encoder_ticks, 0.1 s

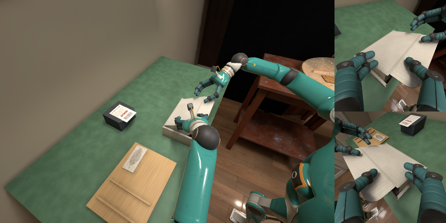R joints 76 72 -32 99 -73 58 -105, 596 -148 162, 33 74 -59, 83 -52 -18, 60, tips 0 -37 145, 12 38 146, -12 41 146. L joints 89 59 -45 114 -113 56 -52, 577 9 159, 50 -64 -59, -68 -71 20, 64, tips 0 43 146, 12 -41 147, -12 -35 147. Torso joints 385. Base. Camera 421 409 641, 38 -57 -73, -81 -58 2
2917,2866,1688,3179,1221,2704,853,60,0,-37,145,12,38,146,-12,41,146,3061,2717,1532,3348,766,2688,1452,64,0,43,146,12,-41,147,-12,-35,147,385,0,0,2048

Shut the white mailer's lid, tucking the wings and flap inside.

2944,2896,1644,3263,1086,2670,958,67,0,-43,145,12,42,146,-12,42,146,3114,2686,1484,3373,667,2790,1520,68,0,43,146,12,-42,147,-12,-41,147,385,0,0,2048
